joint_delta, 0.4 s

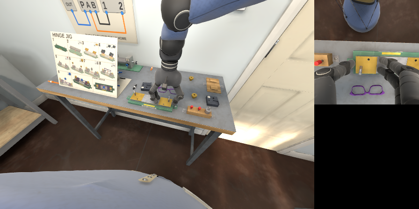R joints 127 9 -102 125 -62 27 114, 482 127 47, -1 2 -100, -9 100 2, 63, tips 0 -44 177, 15 43 178, -15 41 178. Torso joints 463. Base. Camera 128 27 426, 61 25 -75, 38 -93 0

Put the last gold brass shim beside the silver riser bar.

R503499502497497507498507t500495500i500503500m500512501 B500500500
